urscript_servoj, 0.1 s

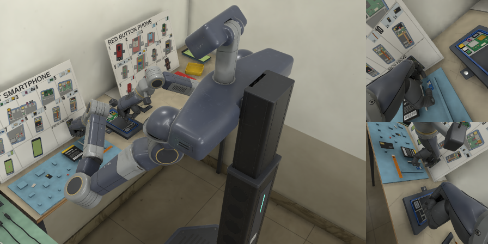R joints 26 48 -66 107 38 -84 18, 459 -6 48, 0 0 -100, 77 64 0, 0, tips 21 44 80, 17 47 124, 6 44 74, -10 40 66, -22 39 60. L joints 44 58 -79 101 32 -80 49, 535 154 24, 0 0 -100, -100 0 0, 18, tips 16 -23 107, 17 -70 108, 7 -43 74, -10 -40 66, -22 -40 59. Torso joints 537. Base. Camera -434 849 1078, 45 -62 -64, -79 -61 4
servoj([0.4572, 0.8353, -1.1500, 1.8631, 0.6659, -1.4613, 0.3197]) # right
rq_move(255) # right
set_thumb([0.021, 0.044, 0.080]) # right
set_index([0.017, 0.047, 0.124]) # right
set_middle([0.006, 0.044, 0.074]) # right
set_ring([-0.010, 0.040, 0.066]) # right
set_little([-0.022, 0.039, 0.060]) # right
servoj([0.7710, 1.0115, -1.3845, 1.7680, 0.5519, -1.3979, 0.8530]) # left
rq_move(207) # left
set_thumb([0.016, -0.023, 0.107]) # left
set_index([0.017, -0.070, 0.108]) # left
set_middle([0.007, -0.043, 0.074]) # left
set_ring([-0.010, -0.040, 0.066]) # left
set_little([-0.022, -0.040, 0.059]) # left
set_torso([0.537])
set_base([0.000, 0.000, 0.0000])

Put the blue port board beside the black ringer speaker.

set_thumb([0.021, 0.045, 0.080]) # right
servoj([0.7628, 1.0060, -1.3790, 1.7588, 0.5283, -1.4211, 0.8918]) # left
rq_move(206) # left
set_thumb([0.016, -0.024, 0.107]) # left
set_index([0.017, -0.069, 0.108]) # left
set_middle([0.007, -0.044, 0.074]) # left
set_ring([-0.010, -0.040, 0.065]) # left
set_little([-0.021, -0.040, 0.059]) # left
